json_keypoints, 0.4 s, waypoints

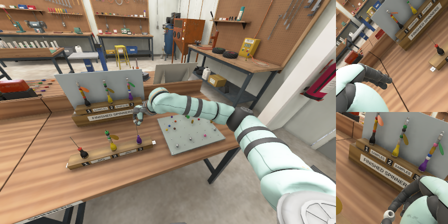R 546 -31 180, -6 43 -90, 99 14 0, 5, tips 15 24 91, 15 47 92, 6 36 56. L 308 401 318, 0 0 -100, -100 0 0, 81, tips 13 10 103, 18 -89 104, 3 -90 105. Base. Head -20 32. Camera 153 -30 550, 72 -29 -63, -34 -94 5
{"right": {"points": [553.8, -82.0, 287.8, 534.1, -32.3, 179.7, 558.5, -28.9, 179.6], "thumb": [14.6, 24.4, 90.7], "index": [15.4, 47.0, 91.8], "middle": [5.6, 36.4, 56.2]}, "left": {"points": [307.7, 401.6, 437.8, 257.2, 401.5, 317.9, 357.8, 401.4, 317.7], "thumb": [12.7, 10.3, 103.3], "index": [17.8, -89.0, 104.3], "middle": [3.5, -89.5, 105.3]}, "base": [0.0, 0.0, 0.000], "head": [-0.352, 0.551]}

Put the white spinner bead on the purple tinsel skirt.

{"right": {"points": [553.6, -82.4, 249.8, 535.6, -32.4, 141.7, 556.7, -29.5, 141.6], "thumb": [14.4, 25.9, 89.6], "index": [15.8, 43.8, 90.0], "middle": [5.5, 36.4, 56.1]}, "left": {"points": [307.9, 401.8, 437.7, 257.4, 401.7, 317.7, 358.0, 401.6, 317.6]}, "base": [-0.1, 0.0, 0.000]}
